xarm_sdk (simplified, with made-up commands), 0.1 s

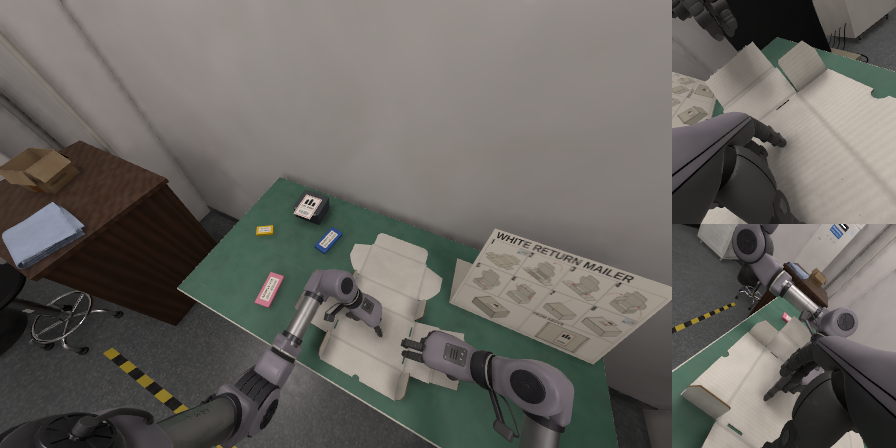R 367 -144 1007, 8 7 -99, -1 100 7, 81, tips 15 0 124, 25 96 125, 5 98 125, -11 40 66, -27 38 59. L 415 18 863, 0 0 -100, 0 100 0, 71, tips 15 12 123, 26 -105 125, 5 -43 74, -11 -40 66, -27 -37 60. Base. Camera 226 32 1649, 52 25 -81, 44 -90 0
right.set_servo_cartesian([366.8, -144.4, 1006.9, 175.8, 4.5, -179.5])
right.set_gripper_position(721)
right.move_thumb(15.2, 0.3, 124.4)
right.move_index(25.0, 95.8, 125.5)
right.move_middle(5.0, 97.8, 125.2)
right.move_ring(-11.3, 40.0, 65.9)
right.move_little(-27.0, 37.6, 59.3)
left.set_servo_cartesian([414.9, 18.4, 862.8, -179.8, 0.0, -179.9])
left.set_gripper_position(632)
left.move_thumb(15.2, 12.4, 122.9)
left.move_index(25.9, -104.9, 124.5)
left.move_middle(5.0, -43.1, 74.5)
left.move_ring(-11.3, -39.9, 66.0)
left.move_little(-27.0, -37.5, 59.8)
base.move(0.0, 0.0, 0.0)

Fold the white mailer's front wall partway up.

right.set_servo_cartesian([323.3, -144.1, 987.9, 176.8, 1.2, -179.5])
right.set_gripper_position(559)
right.move_thumb(15.3, 11.3, 124.4)
right.move_index(24.0, 85.8, 125.5)
right.move_middle(5.0, 86.8, 125.2)
right.move_little(-27.1, 37.6, 59.3)
left.set_servo_cartesian([411.5, 19.9, 851.2, -181.2, -0.1, -179.7])
left.set_gripper_position(504)
left.move_thumb(15.9, 0.2, 126.4)
left.move_index(24.0, -90.9, 127.9)
left.move_middle(5.0, -43.1, 74.9)
left.move_ring(-11.4, -39.7, 65.6)
left.move_little(-27.0, -37.2, 60.0)
